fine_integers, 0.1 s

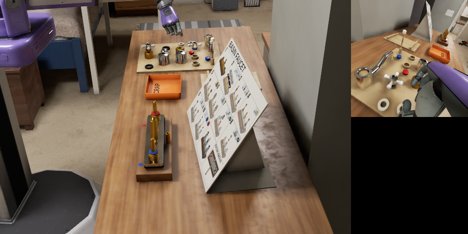R 621 409 62, 37 6 -93, 19 -98 1, 15, tips 17 24 104, 17 71 105, 6 36 87, -8 32 79, -18 32 71. Camera 832 -1480 824, -11 84 -53, 99 11 -4
62141,40883,6202,-30438,-3003,-5880,1515,1675,2370,10399,1706,7145,10500,617,3626,8673,-837,3186,7854,-1823,3232,7061

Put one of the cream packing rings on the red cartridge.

61937,42084,3306,-30405,-2873,-5882,1481,1660,2313,10425,1686,7124,10534,611,3645,8661,-841,3189,7804,-1742,3290,7092
